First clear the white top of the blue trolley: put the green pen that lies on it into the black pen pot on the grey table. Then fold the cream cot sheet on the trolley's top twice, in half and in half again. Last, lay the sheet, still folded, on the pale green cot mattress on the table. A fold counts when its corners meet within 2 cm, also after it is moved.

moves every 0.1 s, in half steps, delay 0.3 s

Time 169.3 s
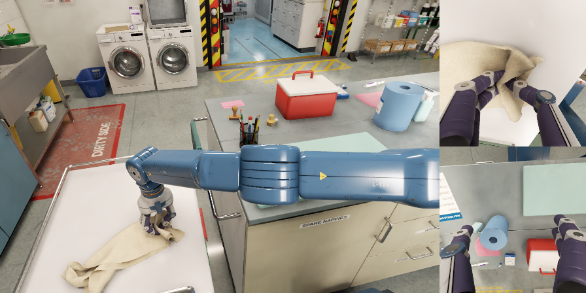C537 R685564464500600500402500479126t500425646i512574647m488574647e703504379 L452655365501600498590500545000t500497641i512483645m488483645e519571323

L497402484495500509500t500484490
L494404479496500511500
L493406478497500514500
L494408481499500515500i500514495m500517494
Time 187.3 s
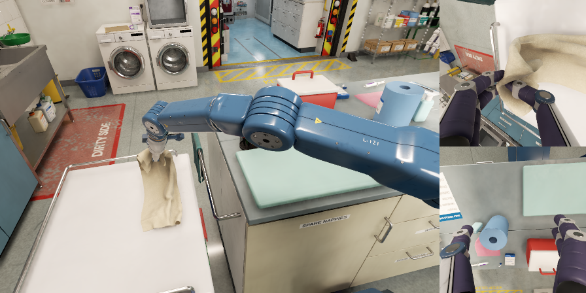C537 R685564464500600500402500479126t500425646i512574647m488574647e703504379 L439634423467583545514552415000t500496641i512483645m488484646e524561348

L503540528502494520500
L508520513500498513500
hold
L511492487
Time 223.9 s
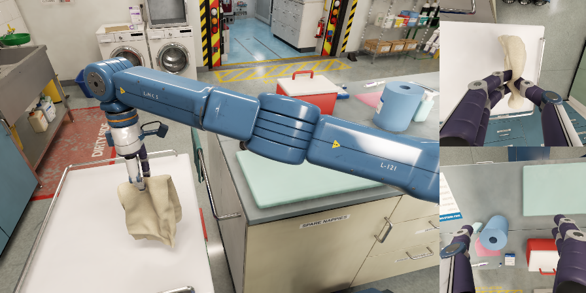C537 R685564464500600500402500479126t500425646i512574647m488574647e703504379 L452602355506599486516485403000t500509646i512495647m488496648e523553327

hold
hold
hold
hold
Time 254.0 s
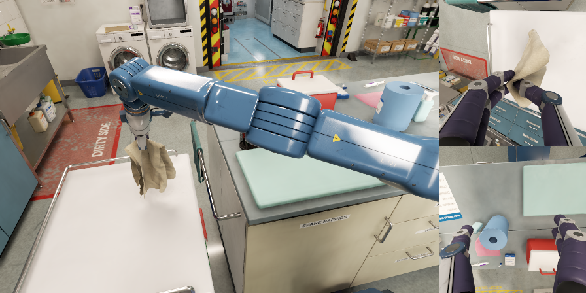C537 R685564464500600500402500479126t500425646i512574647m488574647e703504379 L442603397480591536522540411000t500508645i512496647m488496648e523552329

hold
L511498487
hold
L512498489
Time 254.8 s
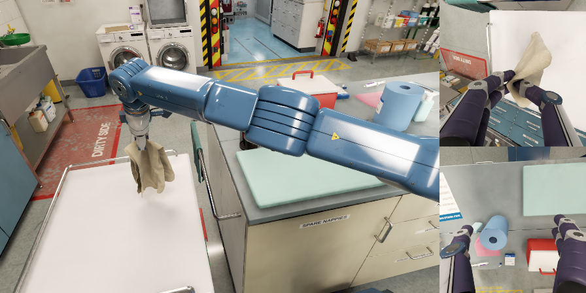C537 R685564464500600500402500479126t500425646i512574647m488574647e703504379 L441603397480591536522540411000t500508645i512496647m488496648e523552330

hold
hold
hold
hold
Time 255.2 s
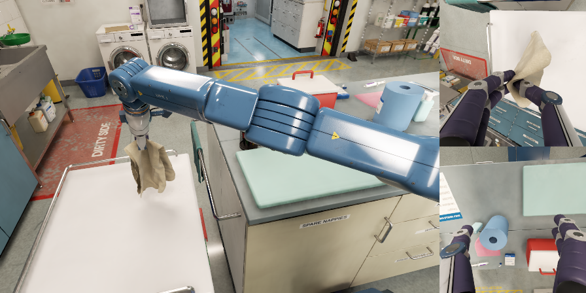C537 R685564464500600500402500479126t500425646i512574647m488574647e703504379 L441603397480591536522540411000t500508645i512496647m488496648e523552330

hold
hold
hold
hold
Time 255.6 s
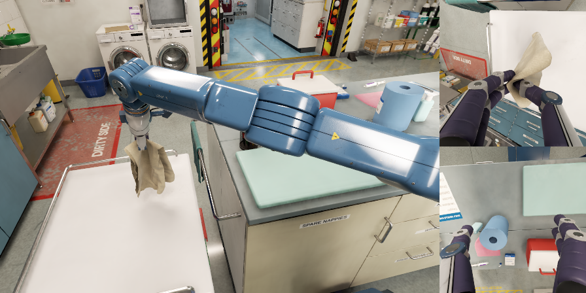C537 R685564464500600500402500479126t500425646i512574647m488574647e703504379 L441603397480591536522540411000t500508645i512496647m488496648e523552330

hold
hold
hold
hold
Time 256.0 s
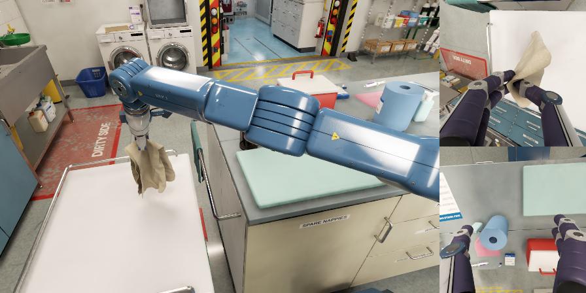C537 R685564464500600500402500479126t500425646i512574647m488574647e703504379 L441603397480591536522540411000t500508645i512496647m488496648e523552330

hold
L517520476488498498500
L519542464476498496500
L523548451470498494500
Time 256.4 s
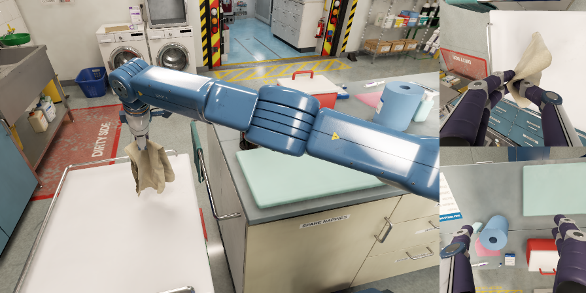C537 R685564464500600500402500479126t500425646i512574647m488574647e703504379 L441603397480591536522540411000t500508645i512496647m488496648e523552330

L525542439467498491500
L528538429465496490500
L530534426468496489500
L530534424473498487500
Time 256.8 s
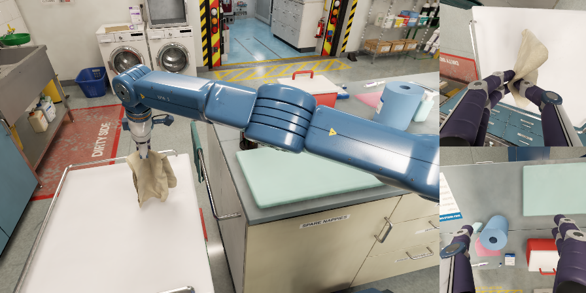C537 R685564464500600500402500479126t500425646i512574647m488574647e703504379 L443612391483597520524523406000t500508645i512496647m488496648e523554334

L528534425479498487500
L526538429479498488500
L528544429476498490500
L527546433475498494500
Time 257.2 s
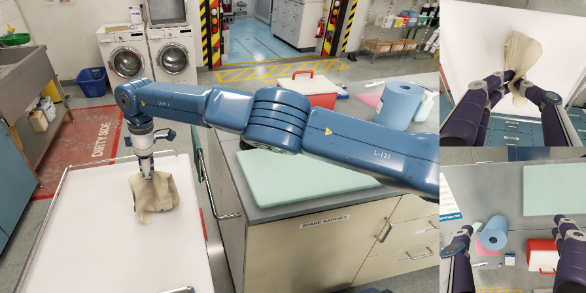C537 R685564464500600500402500479126t500425646i512574647m488574647e703504379 L446620379491600500526502404000t500508645i512496647m488496648e523556335

L528546438475498494500
L527550439475498494500
L524552441476498496500
L524550443482498496500
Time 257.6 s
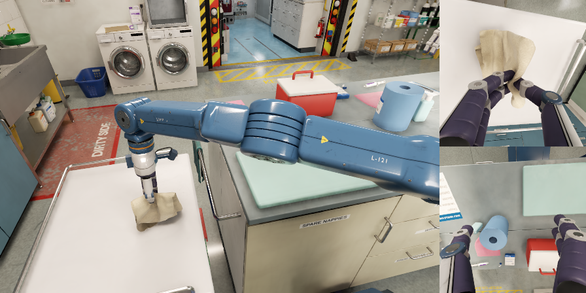C537 R685564464500600500402500479126t500425646i512574647m488574647e703504379 L449630367499599484527484405000t500508645i512496647m488496648e521560333

L524550443487498494500
L525548439492498491500
L526542437493498489500
L526528437492498491500
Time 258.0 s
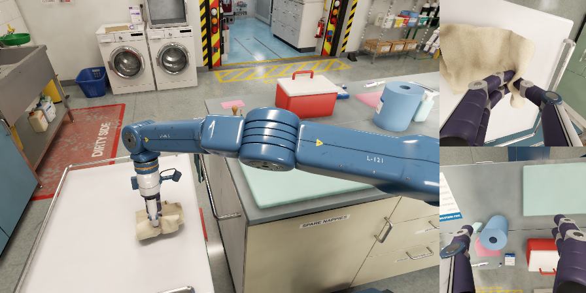C537 R685564464500600500402500479126t500425646i512574647m488574647e703504379 L452642357503595468527468409000t500508645i512496647m488496648e520565334

L524512443491500495500
L520500460
L516492478498500499500
hold
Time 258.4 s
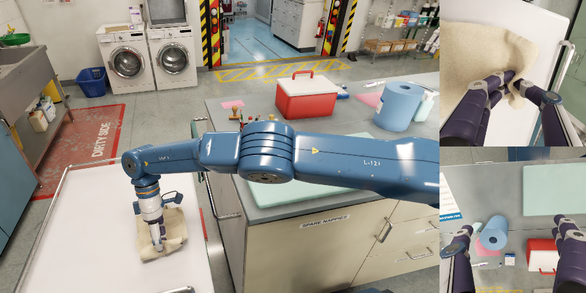C537 R685564464500600500402500479126t500425646i512574647m488574647e703504379 L456653344511592461525460412000t500508645i512496646m488496648e519571331

hold
hold
hold
L513490486t500479488i500515491m500519489
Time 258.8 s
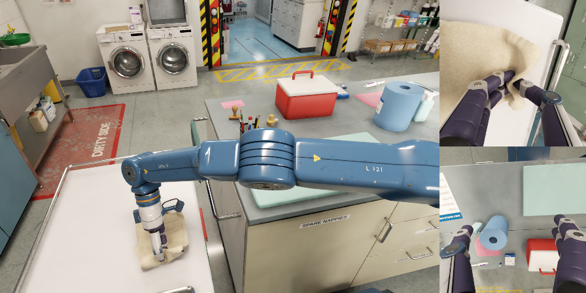C537 R685564464500600500402500479126t500425646i512574647m488574647e703504379 L457654342512591460524458412000t500508645i512496646m488496648e519571330

L515488482498498499500t500495496i500500497m500502496
L515488482496498499500t500514500i500482500m500483499
L514488484496500501500t500521501i500477501m500481499
L514488484496500501500t500524502i500476501m500476500
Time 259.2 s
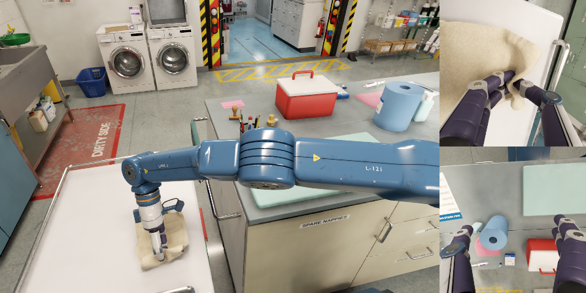C537 R685564464500600500402500479126t500425646i512574647m488574647e703504379 L457654342512591460524458412000t500508645i512496646m488496648e519571329

L515488482496500501500t500513500i500487500m500485500
L515490482496500499500t500504500i500495500m500492500
L515490482496500499500m500498500
L514488484
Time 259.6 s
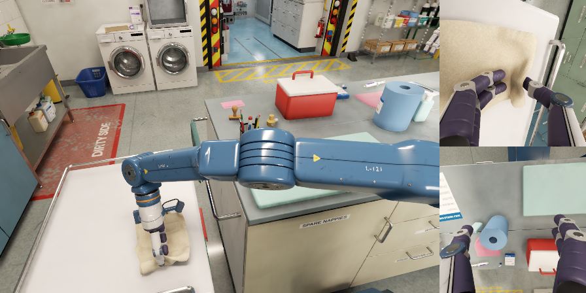C537 R685564464500600500402500479126t500425646i512574647m488574647e703504379 L457653340512590457524455414030t500525645i512477647m488479646e519571329

L513484486498500499500
L513462487508498494500
L511436491518494489500
L507420498520482496500
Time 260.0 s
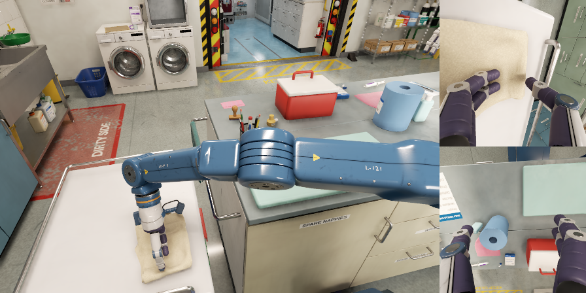C537 R685564464500600500402500479126t500425646i512574647m488574647e703504379 L457653339513588455524453415040t500529645i512471647m488472646e519571330

L503422510516468508500
L500446523507452522500
L497472533500442530500
L497484535499436534500
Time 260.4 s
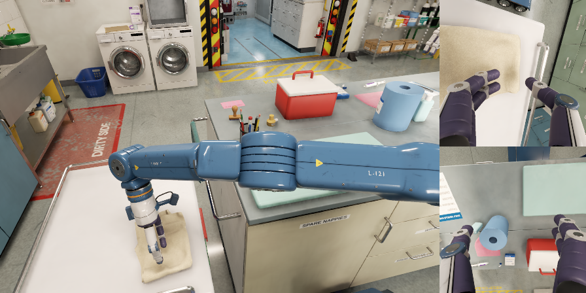C537 R685564464500600500402500479126t500425646i512574647m488574647e703504379 L457643340519592465527460412040t500529645i512471647m488472646e519570327

L497488535501436534500
L495488532506434534500
L496488530508432532500
L498496531512432527500
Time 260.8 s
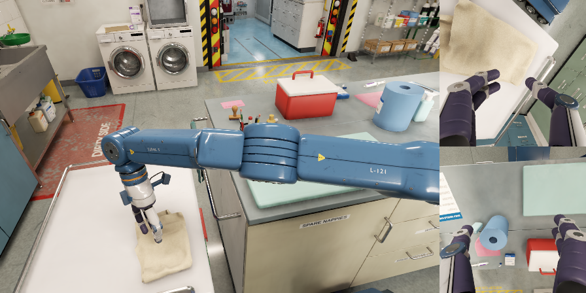C537 R685564464500600500402500479126t500425646i512574647m488574647e703504379 L453637348513596474566472430040t500529645i512471647m488472646e520567328

L498504531517432525500
L498510531521432520500
L499512529525432515500
L499514527525434513500
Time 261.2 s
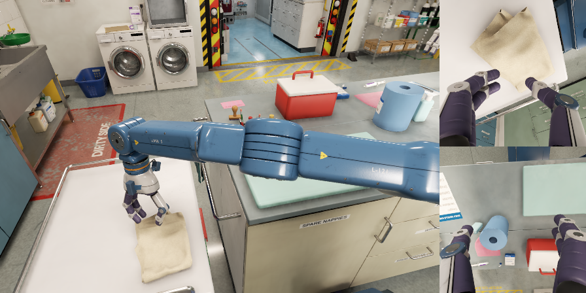C537 R685564464500600500402500479126t500425646i512574647m488574647e703504379 L449636358502598482595493470040t500529645i512471647m488472646e520564328

L499514529525432513500
L499514529521430513500
L501512528515434511500
L502508524510446508500
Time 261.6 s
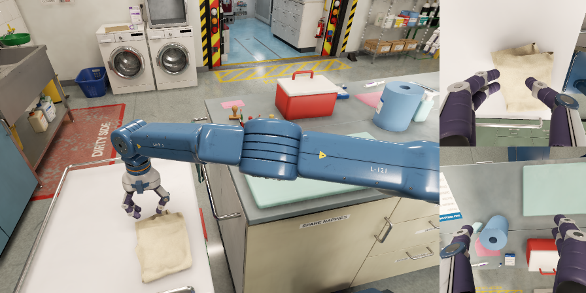C537 R685564464500600500402500479126t500425646i512574647m488574647e703504379 L445640368494600499597506526040t500529645i512471647m488472646e520565328

L506504515505462504500
L508500503503480503500
L511494493
L513492487502498501500
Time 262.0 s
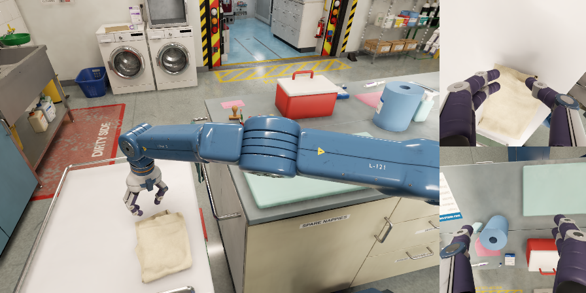C537 R685564464500600500402500479126t500425646i512574647m488574647e703504379 L442644375487599504578508562040t500529645i512471647m488472646e520565332

L513492486
hold
L513492487497504501500
L517492487496518501500t500494499i500505499m500504499
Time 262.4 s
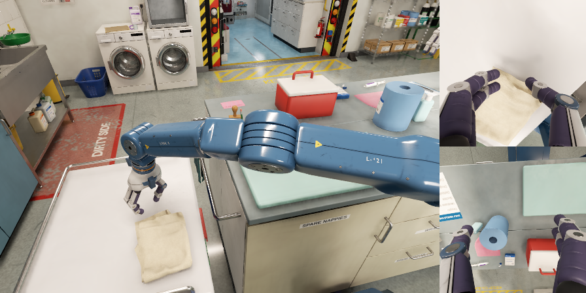C537 R685564464500600500402500479126t500425646i512574647m488574647e703504379 L442645377486599504572507569040t500529645i512471647m488472646e520565334

L524490485496536499500t500497500i500503500m500503500
L529490482494554498500t500492498i500506499m500506499
L532492479492570497500t500501500i500500501m500499500
L536492481491576497500m500499500
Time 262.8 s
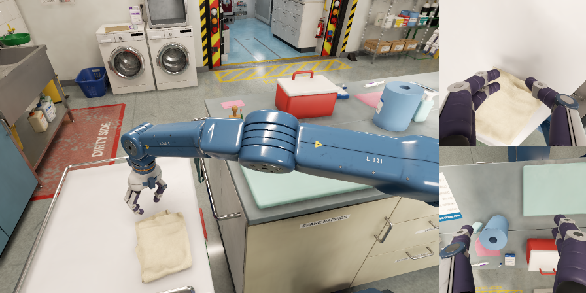C537 R685564464500600500402500479126t500425646i512574647m488574647e703504379 L442645377486599504578509562036t500527645i512473646m488473646e520565333

L536492481489576494500t500503501i500499500m500498501
L536490482487576494500
L536492482485578495500
L536492482485576495500
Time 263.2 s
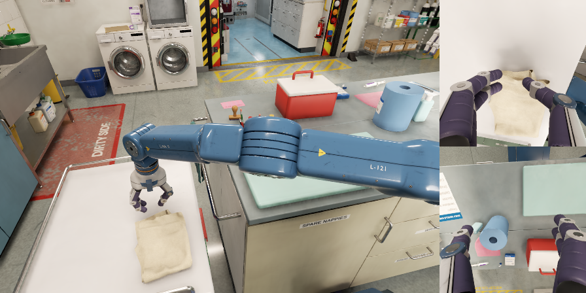C537 R685564464500600500402500479126t500425646i512574647m488574647e703504379 L447645376491600504599508514034t500526645i512475647m488475646e520565329

L534492482485576495500
L534492480487576494500
L534492480489570494500
L530490481491558495500
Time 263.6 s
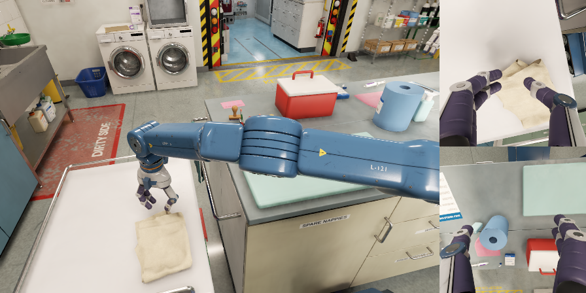C537 R685564464500600500402500479126t500425646i512574647m488574647e703504379 L451645375495600498593504465035t500526645i512475646m488474647e520564329

L524490481495542496500
L517492480499522497500
hold
hold
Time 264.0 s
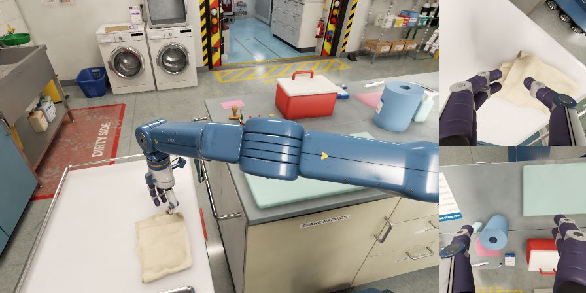C537 R685564464500600500402500479126t500425646i512574647m488574647e703504379 L456645375497600492563496423035t500526645i512475646m488474647e520563327

hold
L513494486495482503500
L513498487491464508500
L511502491488454511500
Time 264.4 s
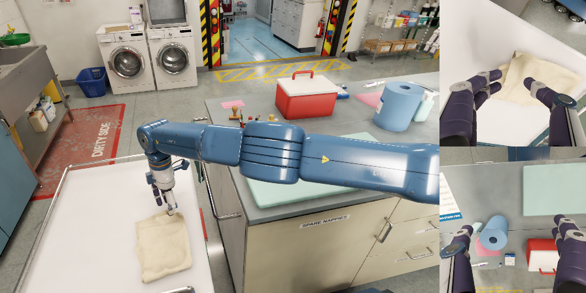C537 R685564464500600500402500479126t500425646i512574647m488574647e703504379 L456645374497600491555494417035t500526645i512475646m488474647e520564326

L511502491488452511500
L511502493488450511500
L511502493488448511500
L511504493488448511500
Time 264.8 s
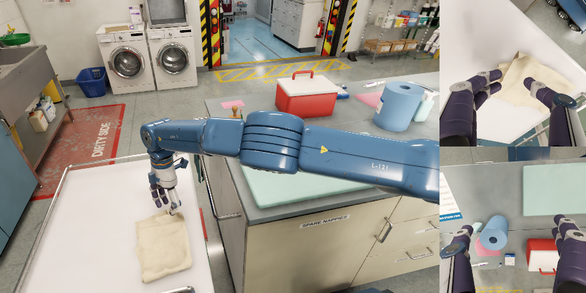C537 R685564464500600500402500479126t500425646i512574647m488574647e703504379 L457646374495599485572493431035t500526645i512475646m488474647e521562331

L510504491487450513500
L511502491486452510500
L513502492486452510500
L519506494489466507500
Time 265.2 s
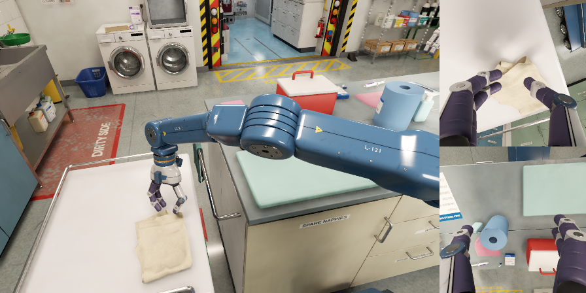C537 R685564464500600500402500479126t500425646i512574647m488574647e703504379 L457648375496596474593494463035t500526645i512475646m488474647e522562343

L523510493490480505500
L525508489492490506500
L527506488497498509500
L527504488498500512500
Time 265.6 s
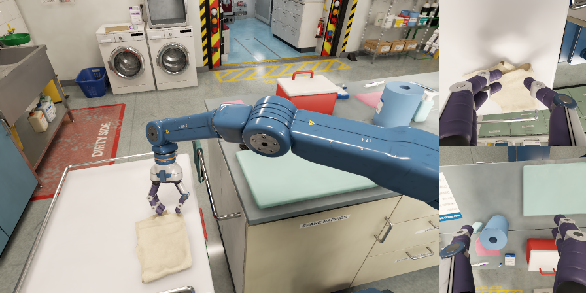C537 R685564464500600500402500479126t500425646i512574647m488574647e703504379 L458651377500593464600498494035t500526645i512475646m488474647e525570354

L523504487500500513500
L517508487499500515500
L515508488499502515500
L510502489499502510500
